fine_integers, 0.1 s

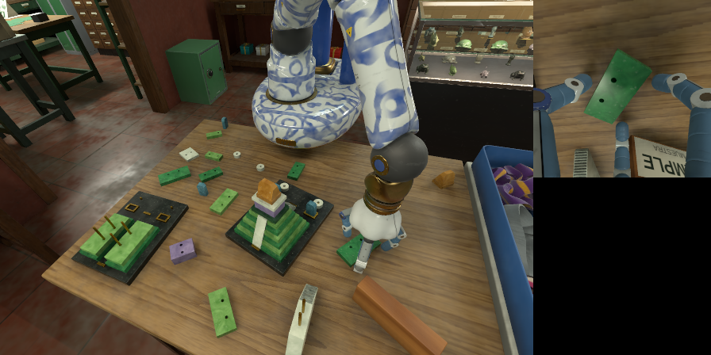R 445 286 822, -1 0 -100, 58 81 -1, 76, tips 0 -46 147, 40 23 146, -40 23 146. Base. Camera 777 231 1318, -65 -31 -69, -37 93 -7
44491,28608,82202,-9564,-29844,60,7603,0,-4618,14652,3981,2293,14615,-3972,2303,14627,0,0,0

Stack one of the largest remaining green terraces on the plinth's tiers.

44499,28620,81522,-9573,-29855,34,7049,0,-4218,14652,3681,2143,14615,-3672,2104,14627,-1,2,0
